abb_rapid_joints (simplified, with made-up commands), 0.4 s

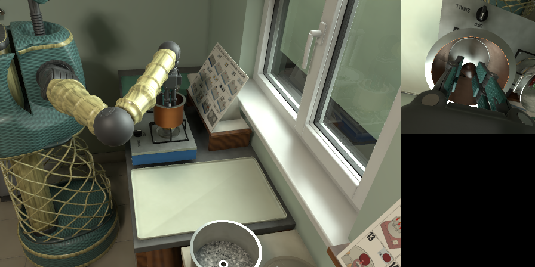R joints 151 79 46 134 -71 -95 66, 480 -375 244, 0 1 -100, 25 97 1, 30. Torso joints 556. Base. Camera -41 -1590 1006, 40 72 -57, 89 -46 5
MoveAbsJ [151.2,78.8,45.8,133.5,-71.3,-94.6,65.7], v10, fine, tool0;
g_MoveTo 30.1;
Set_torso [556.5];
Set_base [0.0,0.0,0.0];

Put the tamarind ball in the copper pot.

MoveAbsJ [148.4,80.1,42.7,135.6,-76.7,-91.0,66.2], v150, fine, tool0;
g_MoveTo 29.1;
